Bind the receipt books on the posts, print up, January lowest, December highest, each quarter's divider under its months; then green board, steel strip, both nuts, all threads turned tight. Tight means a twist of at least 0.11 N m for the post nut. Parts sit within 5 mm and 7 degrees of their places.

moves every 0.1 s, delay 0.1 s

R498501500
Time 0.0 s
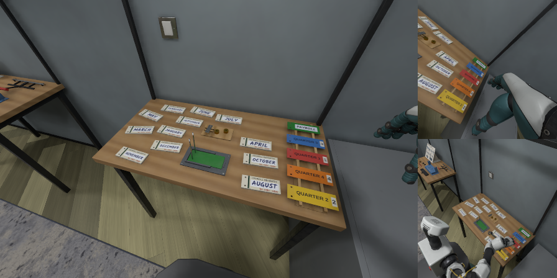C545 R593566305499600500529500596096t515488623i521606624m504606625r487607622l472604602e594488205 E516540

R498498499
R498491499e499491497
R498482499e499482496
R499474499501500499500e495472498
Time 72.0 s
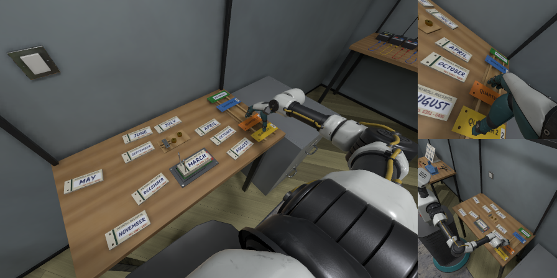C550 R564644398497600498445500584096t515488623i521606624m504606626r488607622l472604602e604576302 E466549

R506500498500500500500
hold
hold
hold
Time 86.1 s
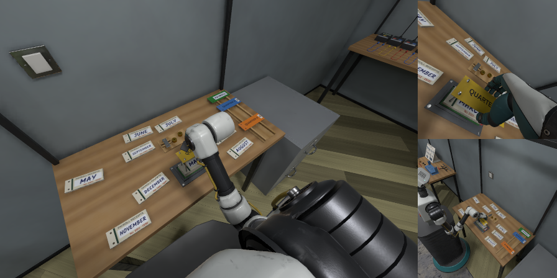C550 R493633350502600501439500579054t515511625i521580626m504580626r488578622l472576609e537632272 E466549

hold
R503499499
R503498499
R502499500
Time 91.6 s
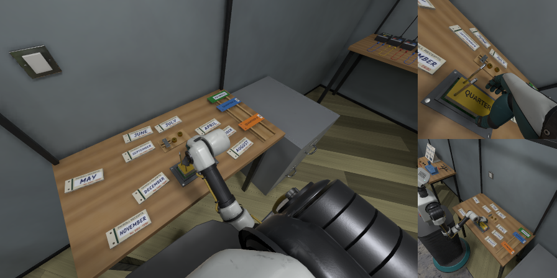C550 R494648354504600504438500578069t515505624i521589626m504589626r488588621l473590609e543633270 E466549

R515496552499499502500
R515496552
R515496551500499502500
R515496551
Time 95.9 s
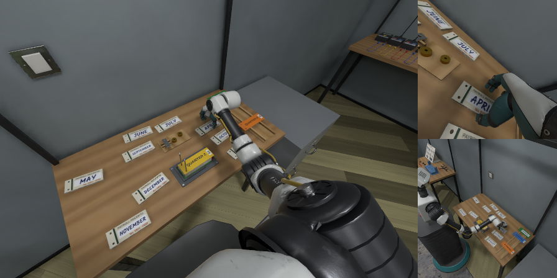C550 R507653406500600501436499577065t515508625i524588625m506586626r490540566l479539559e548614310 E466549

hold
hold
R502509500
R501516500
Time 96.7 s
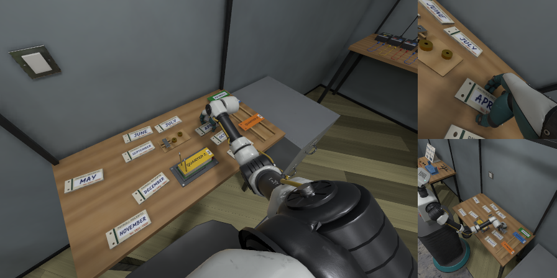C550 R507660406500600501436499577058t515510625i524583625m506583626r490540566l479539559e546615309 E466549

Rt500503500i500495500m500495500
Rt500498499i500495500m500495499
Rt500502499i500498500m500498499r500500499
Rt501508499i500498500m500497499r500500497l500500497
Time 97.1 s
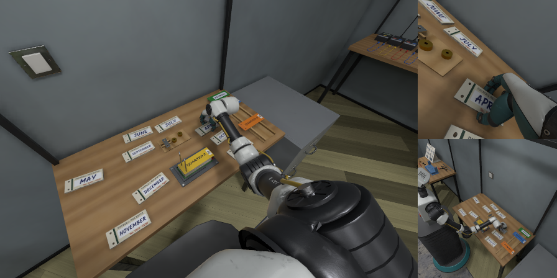C550 R507660406499600501436499577054t515511624i524579625m506580625r490540566l479539559e546614309 E466549

R503503498m500499500l501500497
R503503498500500500500t501510500i500497500m500497500r500500497
R503499499m500496500r500500497l501501498
R502495499
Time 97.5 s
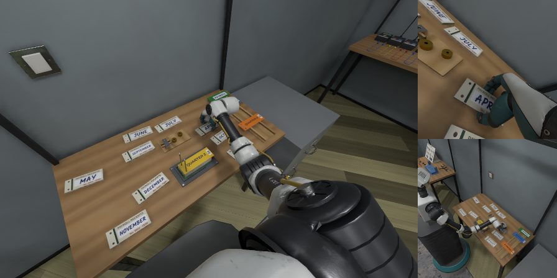C550 R507660406500600501436499576053t515513624i524580626m506580625r490540562l479539556e546614310 E466549

R502488499i499495499m500495499r500500497l500500498
R503483499500500500500r500500497l500500498
R503487499
Rt500509499i500496500r500501498l500501498
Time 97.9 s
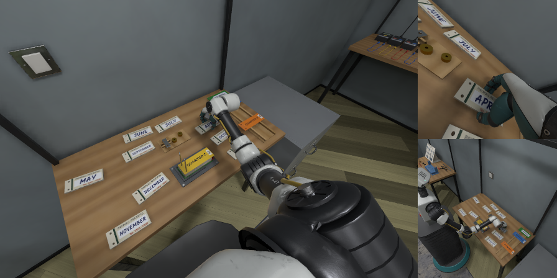C550 R507655406500600500435500576052t515513625i524579625m506580625r490540559l479540554e548614310 E466549

hold
hold
R508489498r500501499l500501499
R515477496500501500500
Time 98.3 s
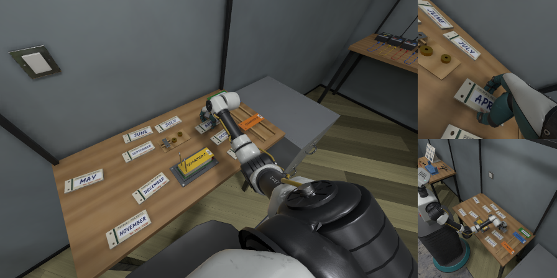C550 R507654406500600500435500576052t515513624i524580625m506580625r490541558l478541552e548614310 E466549

R529467494500502500500
R540464492r499501499
R548461492500502501500
R550461491500502501500
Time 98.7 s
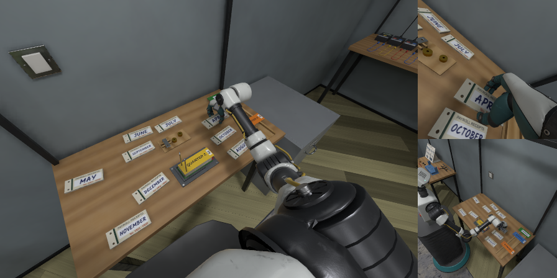C550 R520639403500600500437500577052t515513624i524580625m506580625r490542557l478542552e565610310 E466549

R550461490500503500500
R549462490
R543468491500502500500
R535476492
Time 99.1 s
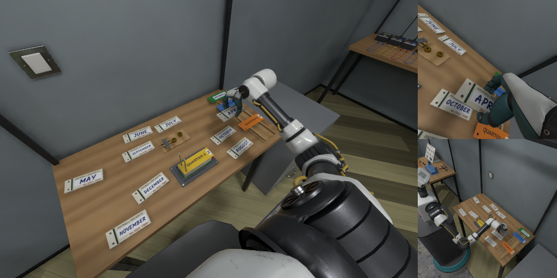C550 R537624400500600500439500579052t515513624i524580625m506580625r490542557l478542552e590593308 E466549

R521487495
R512495497
hold
hold
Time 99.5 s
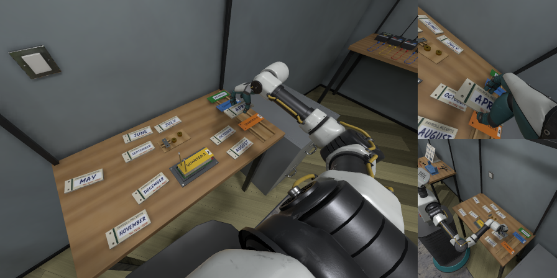C550 R541621399500600500439500579052t515513624i524580625m506580625r490542557l478542552e596585307 E466549

hold
B500502500
B499509500
B497519500
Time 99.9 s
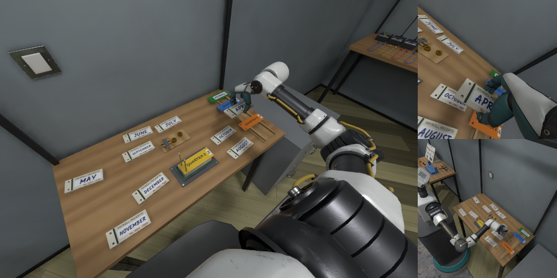C550 R541621399500600500439500579052t515513624i524580625m506580625r490542557l478542552e595585307 E466549

R503499495 B495531500
B493540500
B492549500
B491555499
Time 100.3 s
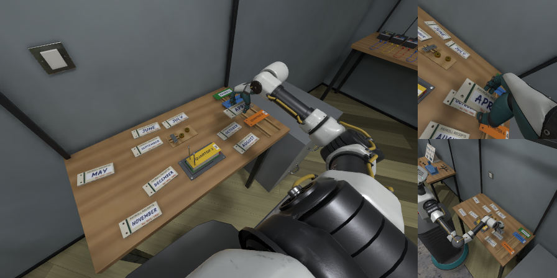C550 R541621399500600500439500579052t515513624i524580625m506580625r490542557l478542552e596585308 E466549

R507502499 B491560499
B490564500
B490567500
B490567500
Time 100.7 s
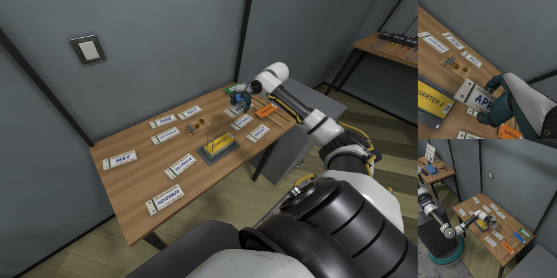C550 R542621401500600500439500579052t515513624i524580625m506580625r490542557l478542552e596586310 E466549

R505503499 B491567501
B492563502
R503504501 B492560503
B492553502
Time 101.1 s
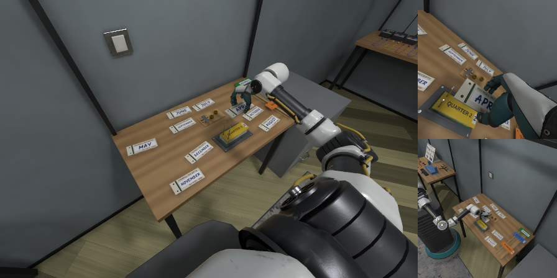C550 R541621402500600500439499580052t515513624i524580625m506580625r490542557l478542552e593588311 E466549

R499501499 B494545502
B495537502
R501502500 B496528502
R501502500 B497517502
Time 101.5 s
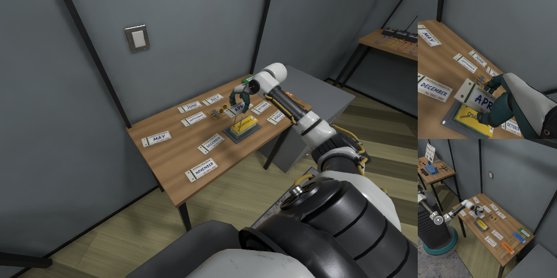C550 R540621402500600501439499580052t515513624i524580625m506580625r490542557l478542552e592590312 E466549

R502502500
hold
hold
R501500499
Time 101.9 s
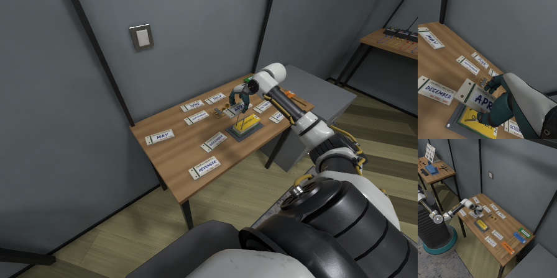C550 R539622402500600500439500580052t515513624i524580625m506580625r490542557l478542552e590591311 E466549

hold
hold
hold
hold
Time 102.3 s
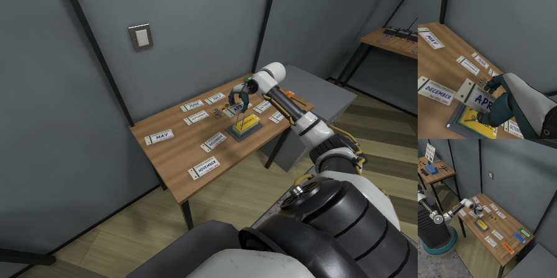C550 R539621402500600500439500579052t515513624i524580625m506580625r490542557l478542552e590591311 E466549

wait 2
R503501498
R509504497
R516508496
R519512496
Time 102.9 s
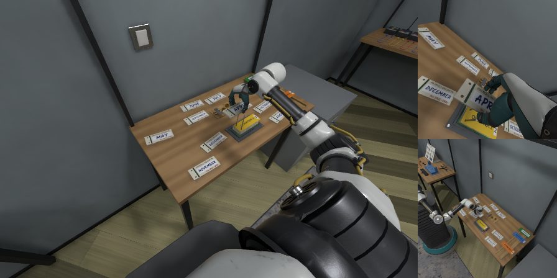C550 R541622401500600500439500579052t515513624i524580625m506580625r490542557l478542552e593588310 E466549

R517514496
R510513497
R505511498
R502510498
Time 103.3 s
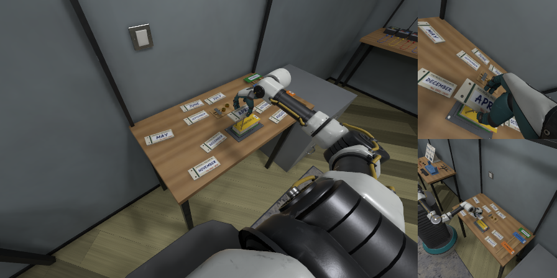C550 R545627401500600500439500580052t515513624i524580625m506580625r490542557l478542552e596586308 E466549

R502509498
R503508498m500497500
hold
hold
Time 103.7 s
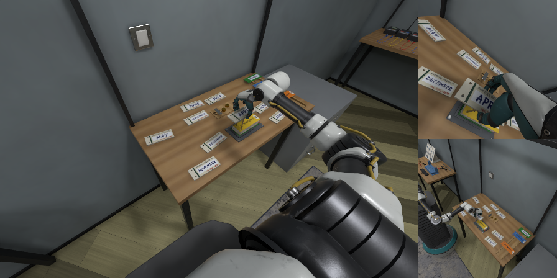C550 R545629401500600501439499579052t515513624i524580625m506580625r490542557l478542552e595587308 E466549

hold
R502497499t501510499i499495499m500495499
R504491500t501512499i499494499m500494499
R512489507r500501499
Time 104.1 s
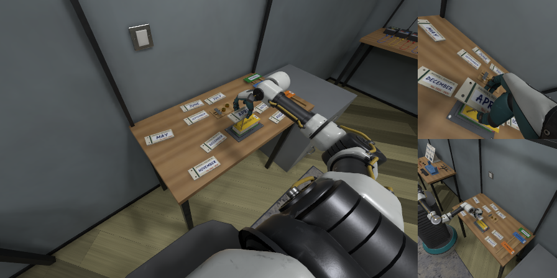C550 R545628401500600500439500580052t515513624i524580625m506580625r490542557l478542552e596586308 E466549

R522493514l500500499
R531497522500501500500t501513499
R534501524
R529502520
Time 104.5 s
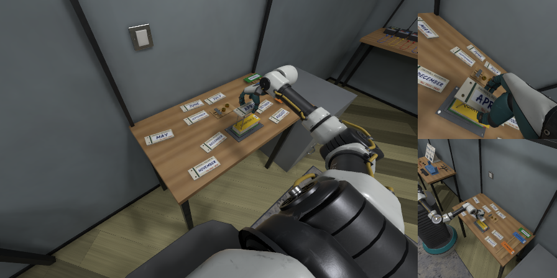C550 R556625409500600500440500580052t515513624i524580625m506580625r490543556l478542551e592586312 E466549

R521502514
R512501506500500500500
hold
hold
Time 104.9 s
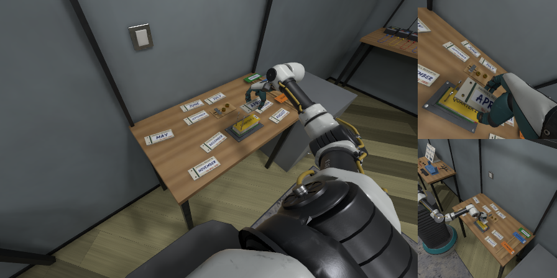C550 R561626412500600500440500580052t515513624i524580625m506580625r490543556l478542551e589586315 E466549

R502501499
hold
hold
R497503496
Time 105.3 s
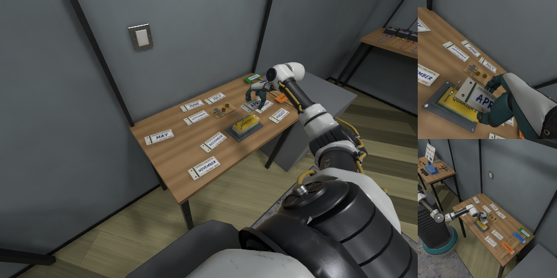C550 R561626413500600500440500580052t515513624i524580625m506580625r490543556l478542551e589587315 E466549

R493504492
R490504490501499499500
R491503491
R494505494
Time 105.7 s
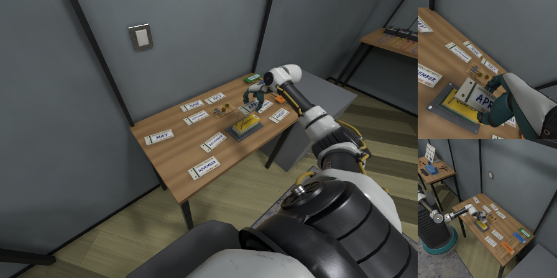C550 R557627410501600501439500580052t515513624i524580625m506580625r490543556l478542551e591587313 E466549

R499507497
R501508499
R502508499
hold
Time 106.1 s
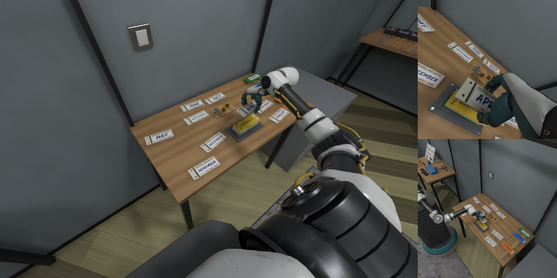C550 R556629410501600501439500580052t515513624i524580625m506580625r490543556l478542551e590589312 E466549

hold
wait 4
R502502498
hold
hold
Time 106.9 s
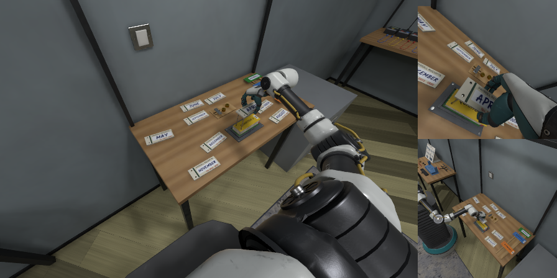C550 R556630409501600501439500580052t515513624i524580625m506580625r490543556l478542551e591589312 E466549

hold
R502506499
R502511499499500500500
R502510499
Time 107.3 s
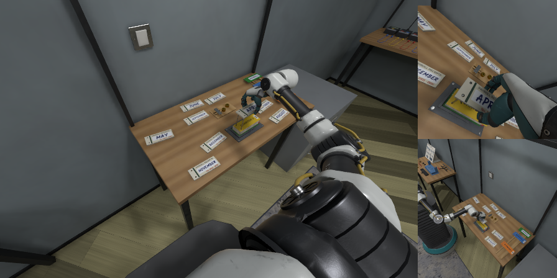C550 R556632409501600500439500580052t515513624i524580625m506580625r490543556l478542551e590590312 E466549

hold
hold
hold
R501499499501500499500
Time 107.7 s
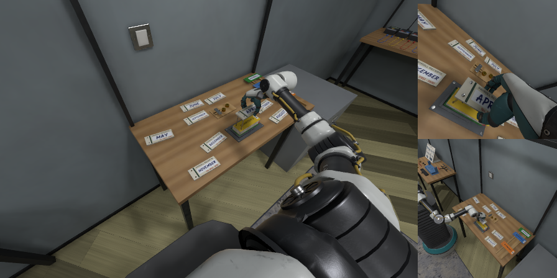C550 R556633409501600500439501580052t515513624i524580625m506580625r490543556l478542551e589590312 E466549

R501498499502500498500
R501499500502500498500
R502501499
R502503499
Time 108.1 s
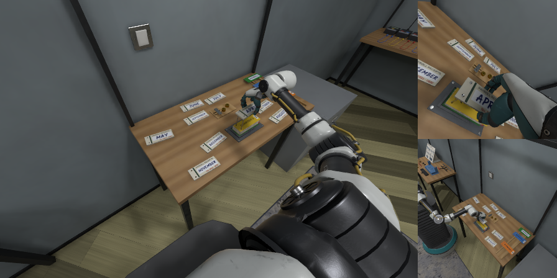C550 R556632410503600502439500580052t515513624i524580625m506580625r490543556l478542551e589590312 E466549

R502503499
R502503499
hold
hold
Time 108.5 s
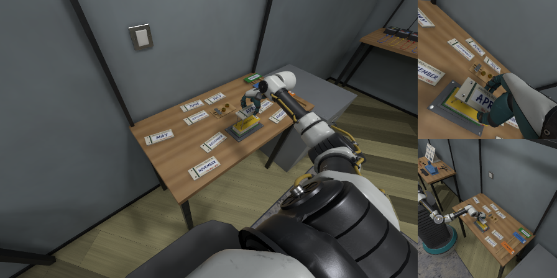C550 R556633410503600502439500580052t515513624i524580625m506580625r490543556l478542551e589591312 E466549

hold
R502509498
R502518498
R502526498
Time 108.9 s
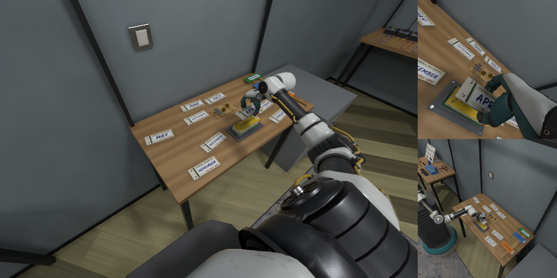C550 R556636409503600502439501580052t515513624i524580625m506580625r490543556l478542551e588592312 E466549

R501527499
R501528499500500501500
R501527499
R501525499
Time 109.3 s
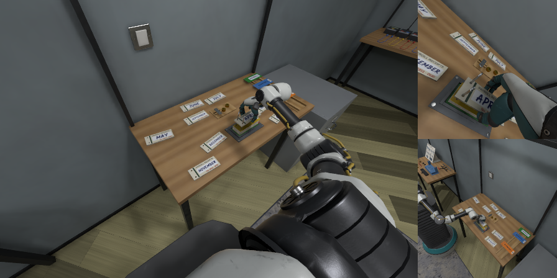C550 R556646409502600502439500580052t515513624i524580625m506580625r490543556l478542551e585598311 E466549

R502520499t500509499i500495500m500496499
R502512500t500503500i500498500m500499500
R502506500t500499500i500501500m500501500
Rt500497500i500503500m500503500
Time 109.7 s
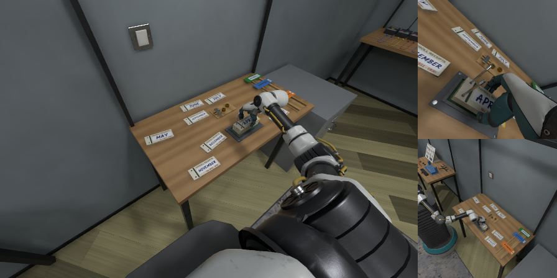C550 R556652409502600502439500580054t515512625i524580625m506581626r490543556l478542551e582600311 E466549

Rt500495500i500505500m500505500
Rt500495500i500506500m500506500r500498504l501499504
R501501499i500503500m500504500r500499503l500499503
Rt500499500m500501500r500498507l501498506
